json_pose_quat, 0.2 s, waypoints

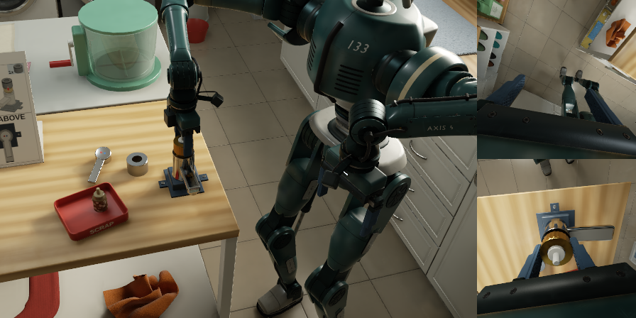R 423 -172 132, 0 0 -100, 16 99 0, 50. L 346 305 287, 0 0 -100, 0 -100 0, 110. Base. Camera 950 747 1023, -46 -59 -66, -82 56 7
{"right": {"position": [0.423, -0.172, 0.132], "rotation": [0.002, -0.080, -0.997, 0.000], "gripper": 0.050}, "left": {"position": [0.346, 0.305, 0.287], "rotation": [0.000, -1.000, 0.000, 0.000], "gripper": 0.110}, "base": [0.000, 0.000, 0.000]}

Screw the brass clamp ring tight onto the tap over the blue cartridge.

{"right": {"rotation": [0.002, -0.319, -0.948, 0.000], "gripper": 0.037}}
